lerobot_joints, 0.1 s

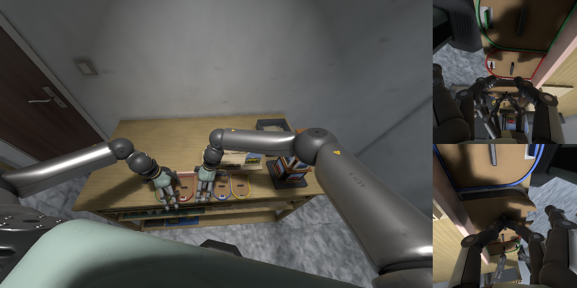R joints 77 -3 -106 77 -60 4 -24, 416 147 62, -19 24 -95, -96 -26 13, 0, tips 0 -10 144, 23 76 145, 0 8 146, -23 87 141. L joints 20 70 -43 121 -63 -12 -43, 376 259 79, 8 -37 -92, 97 23 -1, 30, tips 0 25 145, 23 -102 129, 0 -23 147, -23 -102 129. Torso joints 821. Base. Head 11 50. Camera 130 18 743, 63 12 -77, 19 -98 0
{"right_j1.pos": 77.3, "right_j2.pos": -2.8, "right_j3.pos": -106.4, "right_j4.pos": 77.2, "right_j5.pos": -60.0, "right_j6.pos": 4.3, "right_j7.pos": -24.2, "right_grip.pos": 0, "right_thumb_x.pos": 0.0, "right_thumb_y.pos": -9.6, "right_thumb_z.pos": 144.1, "right_index_x.pos": 23.0, "right_index_y.pos": 76.1, "right_index_z.pos": 145.5, "right_middle_x.pos": 0.0, "right_middle_y.pos": 8.0, "right_middle_z.pos": 146.2, "right_ring_x.pos": -23.0, "right_ring_y.pos": 87.2, "right_ring_z.pos": 141.2, "left_j1.pos": 20.0, "left_j2.pos": 70.5, "left_j3.pos": -43.1, "left_j4.pos": 121.4, "left_j5.pos": -62.9, "left_j6.pos": -12.4, "left_j7.pos": -42.9, "left_grip.pos": 24, "left_thumb_x.pos": 0.0, "left_thumb_y.pos": 24.8, "left_thumb_z.pos": 145.1, "left_index_x.pos": 23.0, "left_index_y.pos": -102.2, "left_index_z.pos": 129.0, "left_middle_x.pos": 0.0, "left_middle_y.pos": -23.0, "left_middle_z.pos": 146.7, "left_ring_x.pos": -23.0, "left_ring_y.pos": -102.4, "left_ring_z.pos": 129.4, "t1.pos": 821.2, "forward.pos": 0.0, "left.pos": 0.0, "turn_left.pos": 0.0, "pan.pos": 11.2, "tilt.pos": 50.0}

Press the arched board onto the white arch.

{"right_j1.pos": 77.3, "right_j2.pos": -2.8, "right_j3.pos": -106.4, "right_j4.pos": 77.3, "right_j5.pos": -60.0, "right_j6.pos": 4.3, "right_j7.pos": -24.1, "right_grip.pos": 0, "right_thumb_x.pos": 0.0, "right_thumb_y.pos": 3.3, "right_thumb_z.pos": 137.7, "right_index_x.pos": 23.0, "right_index_y.pos": 76.6, "right_index_z.pos": 145.8, "right_middle_x.pos": 0.0, "right_middle_y.pos": -14.0, "right_middle_z.pos": 134.1, "right_ring_x.pos": -23.0, "right_ring_y.pos": 88.7, "right_ring_z.pos": 139.9, "left_j1.pos": 20.0, "left_j2.pos": 70.5, "left_j3.pos": -43.1, "left_j4.pos": 121.4, "left_j5.pos": -62.9, "left_j6.pos": -12.4, "left_j7.pos": -42.9, "left_grip.pos": 24, "left_thumb_x.pos": 0.0, "left_thumb_y.pos": 24.7, "left_thumb_z.pos": 145.2, "left_index_x.pos": 23.0, "left_index_y.pos": -102.0, "left_index_z.pos": 129.3, "left_middle_x.pos": 0.0, "left_middle_y.pos": -22.6, "left_middle_z.pos": 146.6, "left_ring_x.pos": -23.0, "left_ring_y.pos": -102.1, "left_ring_z.pos": 130.3, "t1.pos": 821.3, "forward.pos": 0.0, "left.pos": 0.0, "turn_left.pos": 0.0, "pan.pos": 11.2, "tilt.pos": 50.0}
